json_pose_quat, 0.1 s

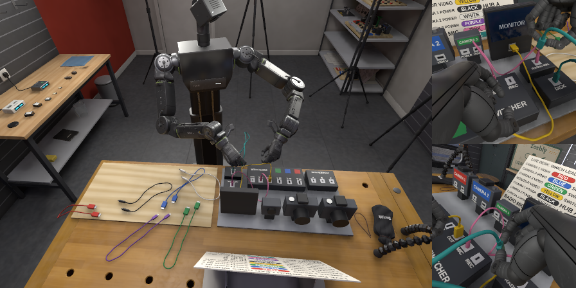R 582 78 142, 10 48 -87, 96 18 21, 3, tips 14 27 90, 18 47 92, 5 38 52, -9 36 47, -18 35 43. L 537 184 107, -20 -55 -81, -96 28 5, 9, tips 15 -24 90, 15 -55 92, 6 -36 62, -8 -34 55, -18 -33 50. Base. Camera 1271 -134 925, -73 10 -68, 17 98 -4
{"right": {"position": [0.582, 0.078, 0.142], "rotation": [0.112, -0.599, -0.759, -0.229], "gripper": 0.003, "thumb": [0.014, 0.027, 0.090], "index": [0.018, 0.047, 0.092], "middle": [0.005, 0.038, 0.052], "ring": [-0.009, 0.036, 0.047], "little": [-0.018, 0.035, 0.043]}, "left": {"position": [0.537, 0.184, 0.107], "rotation": [0.262, 0.578, -0.755, 0.165], "gripper": 0.009, "thumb": [0.015, -0.024, 0.090], "index": [0.015, -0.055, 0.092], "middle": [0.006, -0.036, 0.062], "ring": [-0.008, -0.034, 0.055], "little": [-0.018, -0.033, 0.050]}, "base": [0.000, 0.000, 0.000]}

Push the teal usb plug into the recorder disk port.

{"right": {"position": [0.601, 0.112, 0.114], "rotation": [0.194, -0.703, -0.628, -0.271], "gripper": 0.000, "thumb": [0.016, 0.038, 0.085], "index": [0.018, 0.036, 0.085], "middle": [0.005, 0.037, 0.053]}, "left": {"position": [0.527, 0.251, 0.103], "rotation": [0.251, 0.580, -0.763, 0.134], "thumb": [0.015, -0.024, 0.091], "ring": [-0.008, -0.033, 0.055]}}
